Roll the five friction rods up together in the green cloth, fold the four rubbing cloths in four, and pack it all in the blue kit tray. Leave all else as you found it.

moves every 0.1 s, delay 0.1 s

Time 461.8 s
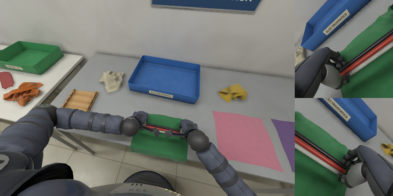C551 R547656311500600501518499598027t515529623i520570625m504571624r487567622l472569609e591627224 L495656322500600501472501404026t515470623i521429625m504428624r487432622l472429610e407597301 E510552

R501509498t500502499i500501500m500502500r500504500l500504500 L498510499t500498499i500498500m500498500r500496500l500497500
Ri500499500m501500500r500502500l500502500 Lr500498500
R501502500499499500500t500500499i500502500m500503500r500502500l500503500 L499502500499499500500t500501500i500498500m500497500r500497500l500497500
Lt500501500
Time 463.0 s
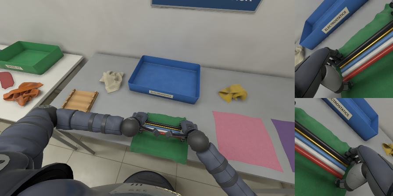C552 R547657310501600500517500599062t515511625i522591625m504585625r487583622l472585609e591627224 L495657321500600500473500404061t515489624i521410625m504415625r487417622l472415610e407598301 E510552

Rt500505499i499498500m500501500r500499500l500499500 Lt500496500i500501501m500499501r500501500l500502500
Rt501516498i499493500m500496499 Lt500489500i500502501m500503500r500502500
Rt502528495i499487500m500491499l500498500 Lt501485499i500505500m500505500
Rt502524495i500486499m500490499r500497500l500497500 Ll500501500
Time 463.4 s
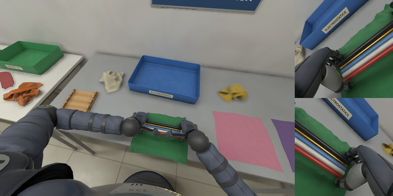C552 R547657310501600499517501598050t515520624i521586625m504584625r487583622l472585609e591627224 L495657321500600500473500404053t515483624i521414626m504416625r487418622l472416610e407598301 E510552

Rt501512498i500491500r500495500l500495500 Lt500495499m500504499r500504500l500503500
Rt500507499i500494500m500493500r500495500 Lt500497500m500504500l500504500
Rt500505499r500496500l500497500 Lt500498500i500502500
R500498500t500504500i500496500r500498500 L500498500t500499500
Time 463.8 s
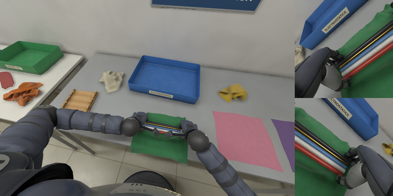C552 R547657310501600499517501599046t515522624i521584626m504583625r487578622l472580609e591627224 L495657321500600500473500404048t515480624i521416626m504418625r487422622l472420610e407598301 E510552

R500486500t500499500i500497500m500496500r500502500l500502500 L500486499t500502500i500501500m500502500r500499500l500498500
R500476500500499501500t500493501i501500500m500501500r500506500l500505500 L500476500500502500500t500507500i500499500m500499500r500495500l500495500
R500476501501494501500t500488500i500503500m500504500r500507500l501505500 L500476501500507500500t500510500m500496500r500493500l500493500
R501482502501488500500i500503500r500505500l500504500 L501482503500512500500
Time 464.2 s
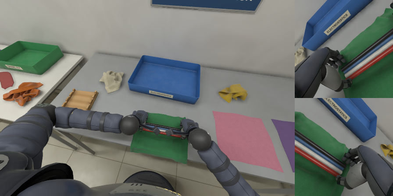C552 R547650310500600499516501599049t515517625i521582626m504581625r487581622l472583609e593627226 L495651321500600500470500405052t515485624i521417626m504418625r487419622l472416610e406594302 E510552

R502488504500484500500l500503500 L502488505499516500500
R503493506500482500500 L502493507499517500500e490481505
R504496508500482501500 L502496509500517500500e491482505
R504497510500482501500 L503497509500517500500e493484504
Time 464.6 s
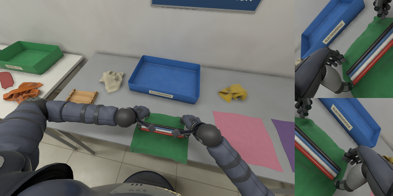C552 R548646312500600500491500600059t515509624i521584626m504584625r487584622l472587609e601622230 L495646323499600499449499414060t515490624i521416626m504416625r487415622l472413610e402587304 E510552

R504497510500482500500 L504498510500517500500
R505498510500482500500 L504498511500517499500
R505499510500482500500 L504499510500518499500
R504499510500482501500 L504499509500518500500
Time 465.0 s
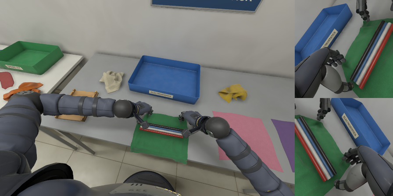C552 R550645316500600499464501593060t515509624i521584626m504584625r487584622l472587609e609616235 L497645328499600499428499430060t515491624i521416626m504416625r487415622l472413610e400581306 E510552

R503500509500482501500 L503499509500517500500
R503500509500482500500 L503500508499517500500
R503500508500482500500 L503501507499518500500
R502501507500482501500t500501500i500499500m500499500 L504501506500518499500
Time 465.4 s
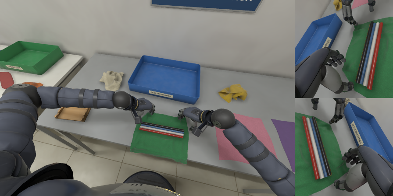C552 R551645320500600499440501580060t515509624i521584626m504584625r487584622l472587609e614610240 L499645331499600499412498452060t515491624i521416626m504416625r487415622l472413610e401575309 E510552

R502501507500482501500 L504501506500518499500e507484510
R502501507500482500500r500499500l500499500 L504502505500518500500m500501500r500501500
R502502506500482500500 L504502506500518500500
R501503506500482500500 L503503505500518500500
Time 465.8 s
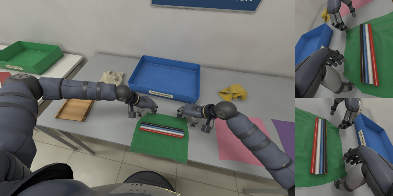C552 R552645323500600499421500561058t515510624i521583626m504583625r487584622l472586609e615607246 L500646334499600499403499477060t515491624i521416626m504416625r487415622l472413610e405570313 E510552

R501504506500482500500 L504503505500518500500t500499500
R501504506500482501500t500501500i500499500m500499500 L504504505500518500500i500501500
R502504506500482501500 L505504504500519499500
R502505506501483500500 L504504503500518499500
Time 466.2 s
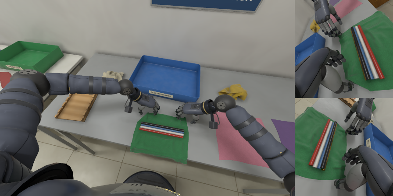C552 R552647326499600499407500537057t515511624i521583626m504583625r487584622l472586609e614606252 L502647336499600499400499504059t515490624i521416626m504416625r487416622l472413610e410571315 E510552

R501504504501487500500 L503504502500513499500
R500502502500492500500 L502502501500508500500
L501501500e504500502
R500500500 L500500500500501500500e502497502
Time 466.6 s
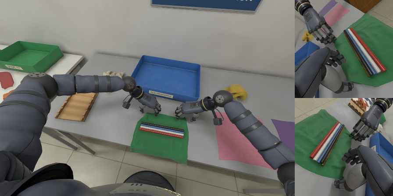C552 R553648327499600500402499521056t515511624i521583626m504583625r487584622l472586609e612605256 L503648337500600499402500521059t515490624i521417626m504416625r487416622l472413610e413573316 E510552

L500500500
hold
R500501501 L500502500
R499506502 L500506501
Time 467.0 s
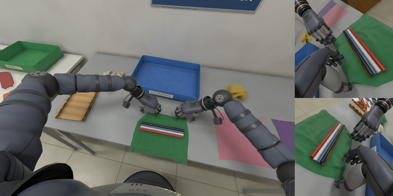C552 R553648328499600500402500521056t515511624i521583626m504583625r487584622l472586609e612605256 L503648337500600499402500521059t515490624i521417626m504416625r487416622l472413610e413573317 E510552

R498511504t499500500i500501500m500501500 L501510502
R498516506500500499500 L502515503
R497516507 L502516504501499500500
R497513506 L502513503
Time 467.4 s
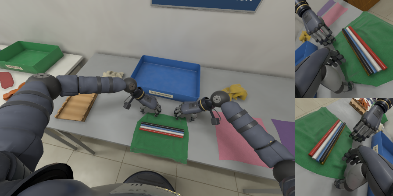C552 R552654330500600499402500521057t515511624i521583626m504583625r487584622l472586609e609607257 L504654338500600499402500521059t515490624i521417626m504416625r487416622l472413610e415576316 E510552

R499508503 L501508501
R499503501
L500500500
R500500500
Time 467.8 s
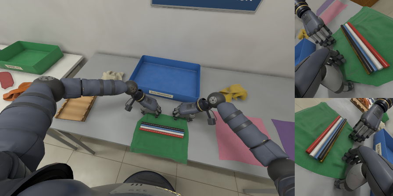C552 R551657331500600499402500521057t515511624i521583626m504583625r487584622l472586609e608608258 L504657339500600500402500521059t515490624i521417626m504416625r487416622l472413610e416578316 E510552

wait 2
R500501500 L500502500
L500503500
R500501499 L500503500
R500501500 L500504500
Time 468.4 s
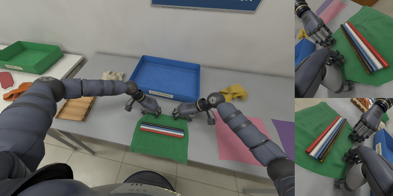C552 R551657331500600500402500521057t515511624i521583626m504583625r487584622l472586609e608608258 L504657339500600500402500521058t515490624i521417626m504417625r487416622l472413610e416578316 E510552

R500501500 L500505500
R500501500t500502500r500496500l500496500 Lt500498500i500501500r500505500l500504500
R500502501t501507500i500497500m500498500r500495500l500495500 L499504500t500492500i500503500m500502500r500506500l500507500
R500502501t500502500m500497500r500498500l500498500 Lt500486499i500506500m500503500r500505500l500506499
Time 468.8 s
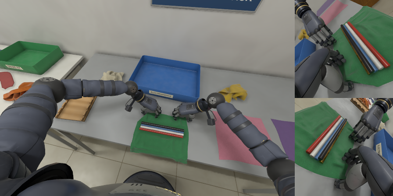C552 R551657331500600500402500521056t515512624i521583626m504583625r487581622l472583610e608608258 L505657339501600500402501521057t515490624i521418625m504417625r487419622l472416610e416579316 E510552

R500502501t500505500i500497500r500497500l500497500 L500504499t501480497i499510499m500506499r500503500l500504499
R500503500t501513498i500492499m500495499r500496500l500497500 L501504499t501479496i499513498m500507499r500504500l500503500
R499503500t501521496i500488498m500494499 Lt501488498i500512499m500507500r500506500l500505500
R499502500t501519496i500487498m500493499r500496500l500497500 L500504500t500496500i500508499l500505500
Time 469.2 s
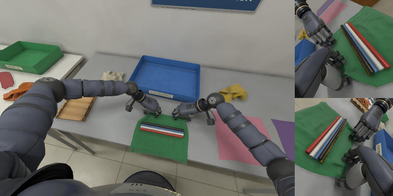C552 R551657331500600500402500521041t516523623i521579625m504579625r487577622l472579610e608609258 L505657339501600500402501521028t516468621i520425625m504424624r487424622l472422609e416579316 E510552

R499502501t500510498i500490499m500493500r500495500l500495500 Lt499505502i500504500m500501500r500501500l500502500
R499502501t500502500i500495500l500495500 L499504500t499512503i500500501m500499501r500498500l500498500
Rt500494502i500501501m500497500r500499500l500498500 L499504500t499514502i500498501m500498501r500497500l500497500
R500503501t499488503i500504501m500499500l500501500 L500505500t499509501i500499501m500500501r500500499l500499500
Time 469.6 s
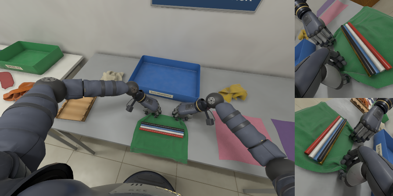C552 R550657331500600500402500521020t516536621i521568624m504574625r487572622l472574610e608609259 L506657339501600500402501521031t515473624i521428625m504426625r487426622l472424609e417579317 E510552

R499503501t499486503i500505501m500499501r500502500l500502500 L501505499t500505501r500501500
Rt499491502i500503501m500498501r500500499l500500499 Lt500500501r500505500l500505500
R499503501i500503501m500498501r500499500l500499500 L500504500t501491499i500503500m500501500r500506500l500506500
R498503501t500500501m500500501r500497500l500497500 L501504500t501483497i500507499m500503499
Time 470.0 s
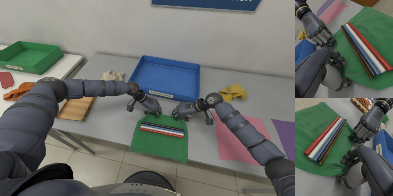C551 R550657332500600500402500521033t515523624i521571625m504572625r487573621l472574609e607609259 L506657339500600500402500520036t515479625i521428625m504427625r487429622l472427609e417579317 E510552

Rt501509499i500497500m500499500r500495500l500495500 Lt502478494i500511497m500506498r500503500l500503500
R498503501t501518496i500492498m500497499r500495500 L500504500t501483495i500511498m500506499r500503500l500503500
Rt502523493i500489497m500494498r500496500l500497500 L500504500t501491497m500505499r500503500l500504500
R498502501t501516495i500491498m500494499r500497500l500497500 L500504500i500507499m500503500r500504500l501504500
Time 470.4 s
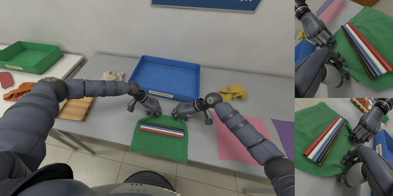C552 R548657332500600500402500521018t516535622i521565624m504570624r487567622l472569609e607609259 L507658339500600500402500521007t517456619i521436624m504433624r487433622l472431609e418579317 E510552

Rr500497500l500497500 L500504500t500500501m500503500r500504500l501504500
R499502501i500497500m500495500l500497500 Lt500500501i500506499
Rt500503500i500497500m500495500r500497500l500497500 L500504500m500502500r500502500l500502500
R499502501i500496500r500497500l500497500 Lt500497500i500505499m500503500r500503500l500502500
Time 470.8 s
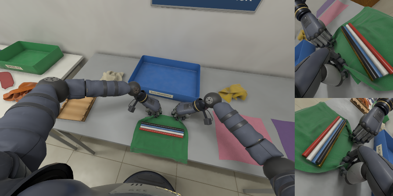C552 R548658332500600500402500521002t517545619i521559623m504566624r487564622l472566609e606609260 L508658338500600500402500521002t517455620i521440624m504437624r487438622l473436609e419579317 E510552

Rt500504499i500495499m500495500r500497500l501497500 L499504500t500499500l500503500
R499503501t500505498i500494498r500497500l501497500 L500504500t500495499i500505499m500503500r500502500
Rt500506498m500495499r500497500l500497500 Li500506499r500502500l500502500
R500503500 L500505500t500493498i500506499m500503500r500502500l500502500
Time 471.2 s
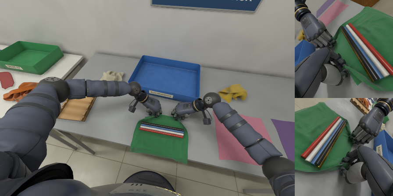C552 R547658332500600500402500521000t516545620i521558623m504562624r487560622l473562609e606609260 L509658338500600500402500521000t517455620i521442623m504440624r487441622l473439609e419579317 E510552

R500503500t501507498i499494499 L500505500t500492497i500507498r500502500l500502500
R499503501m500497500r500499500l500499500 L500504499t500493497r500502500l500502500
Rt501507497i499493498r500498500l500499500 L501504499t500495498i500505499r500502500l500502500
R498503501t501507497m500498500r500498500l500498500 Lt500498500i500503500
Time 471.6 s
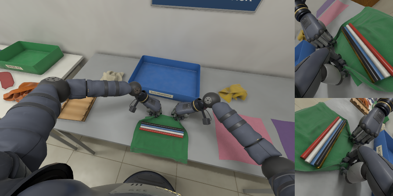C551 R547658332500600500402500521000t516545620i521557624m504558623r487558622l472560609e606609260 L509658338500600500402500521000t516455621i521443624m504442624r487443622l473441609e420579318 E510552

Rt501505498i500495498m500499500r500498500 Lt500500501i500502500m500499500
R499502501t501503499i500496499 Lt500502501i499500500m500499501r500501500l500501500
Rt501501501i500497500m500501501 Lt500503501i500499501
Rt501499501i500498500m500502501l500499500 Lt500503501r500501500l500501500
Rt501499501m500501501r500499500 Lt500504501i500498501m500499501
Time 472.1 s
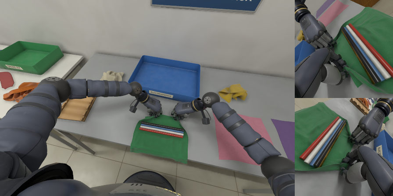C551 R546657332500600500402500521000t515544622i521556624m504558624r487556622l472558609e605609260 L510658338500600500402500521000t516459623i521445624m504442624r487445622l472443609e420579318 E510552

Rt501498501i500499500l500498500 Lr500501500l500501500
Rt501500500r500499500 Lt500500501i500499500
R501501500t501506498i500496499m500499500r500499500 L499503501t500494499i500502500m500501500
R501500500t501510496i500494498m500498499 L499502501t501489496i500505499m500502500
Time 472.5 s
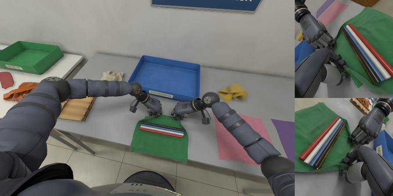C552 R546657332500600500402500521000t515543622i521556624m504558624r487555622l472556609e606609260 L510657338500600500402500521000t516458623i521444624m504442624r487446622l472444609e420579318 E510552

Rt501510496 Lt501488495i499507498m500503499r500501500l500501500
R500500501 L499502500m500503499
Rm500499500 Lr500501500
hold
Rt502509497
Rr500499500
R500499500501500500500i499493498m500499500l501499500
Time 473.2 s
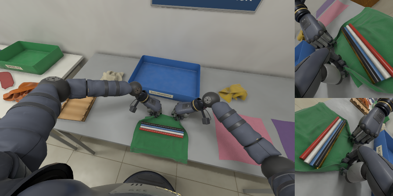C552 R546657332500600500402500521000t515545622i521556624m504556624r487554622l472556609e605609260 L510657338500600500402500521000t515456622i520444625m504445624r487447622l472445609e420579317 E510552

R499497498503500499500 L499500499503500500500
R499495496505500499500r500499500 L498497497505500499500
R500492495507499499500t502510496i500492497l500499500 L497494495507500499500t502490496
R500491494509499498500m500498499 L498492494509500498500
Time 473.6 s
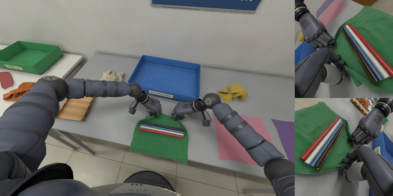C552 R546655331502600507402500521000t515545622i521556625m504555624r487553622l473555609e608609257 L509656337501600506402499521000t515456622i520444625m504445624r487447622l472445609e417577317 E510552

R499491492510500498500 L498491493510500498500
R498491491511500498500 L498492492511501498500
R498493490512500498500m500499500 L498492491512501497500
R498494490512500497500 L498494490512500497500
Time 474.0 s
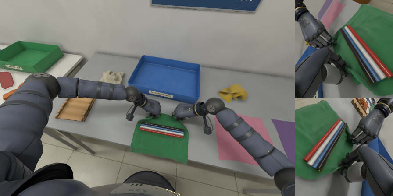C552 R546651328505597523402500521000t515545622i521556625m504555624r488553622l473554609e612609250 L508652334505597523402499522000t515455622i520444625m504445624r487447622l472445609e412574316 E510552

R498494490512500497500 L498495490512500497500
R497495489513500497500 L498495490512500497500
R497497489513500497500 L497497491513500497500
R498497489513500498500 L498498491514500497500
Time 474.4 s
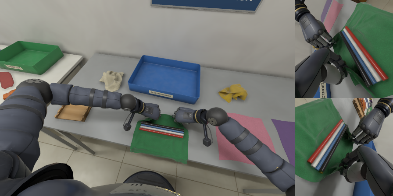C552 R545649324509591541402500521000t515545622i521556625m504555624r488553622l473554609e615609241 L507650331509591540402500521000t515455622i520444625m504445624r487447622l472445609e406579311 E510552

R498498490513500498500 L498498491514500497500
R498499490513500497500 L498498491513500497500
R498499490513500497500 L498499491513500497500i500508497
R497499490513500497500 L498500491513500497500
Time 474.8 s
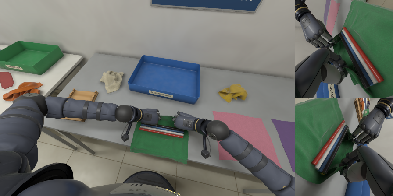C552 R544648321512580558402500521000t515545622i521556625m504555624r488553622l473554609e616610231 L507649327512581557402500521000t515455622i520444625m504445624r487447622l472445609e401588302 E510552

R497501490513500497500 L498501491514500497500
R497502489513500497500 L498502491514500497500
R498503489513500497500 L498502491513500497500
R498503490513500497500 L498503491513500497500e495516480
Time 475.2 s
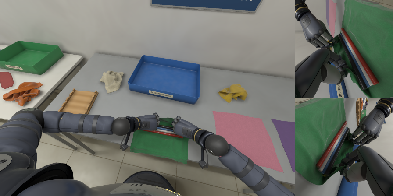C552 R543648317515567573402500521000t515545622i521556625m504555624r488553622l473554609e613613220 L506649324516568572402500521000t515455622i521444625m504445624r487447622l472445609e398597293 E510552

R498505490513500497500 L498503491513500497500e495516479
R498506490513500497500 L498504491514500497500
R498507490513500497500 L498505492514500497500
R497507492512500497500 L498506493512500498500
